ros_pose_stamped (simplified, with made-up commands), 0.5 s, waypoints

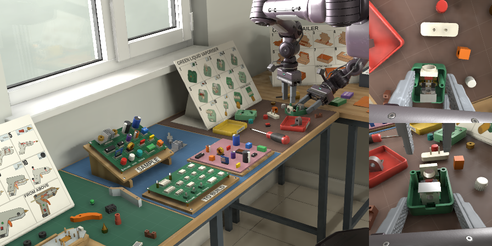R 451 -84 758, 21 87 -44, 97 -23 -1, 65. L 471 -14 814, 0 1 -100, 96 -29 -1, 46. Base. Camera -827 1508 1478, 75 -56 -36, -62 -78 -6
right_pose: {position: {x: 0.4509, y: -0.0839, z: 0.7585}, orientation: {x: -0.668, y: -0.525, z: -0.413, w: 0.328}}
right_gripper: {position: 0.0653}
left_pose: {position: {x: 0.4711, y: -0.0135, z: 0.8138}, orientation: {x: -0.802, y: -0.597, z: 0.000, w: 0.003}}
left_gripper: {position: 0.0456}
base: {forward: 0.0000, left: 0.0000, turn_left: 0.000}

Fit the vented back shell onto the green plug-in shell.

right_pose: {position: {x: 0.4504, y: -0.0841, z: 0.7577}, orientation: {x: -0.670, y: -0.525, z: -0.410, w: 0.327}}
right_gripper: {position: 0.0556}
left_pose: {position: {x: 0.5665, y: 0.1217, z: 0.8121}, orientation: {x: -0.944, y: -0.329, z: 0.002, w: 0.002}}
left_gripper: {position: 0.0793}
base: {forward: -0.0001, left: 0.0001, turn_left: 0.000}
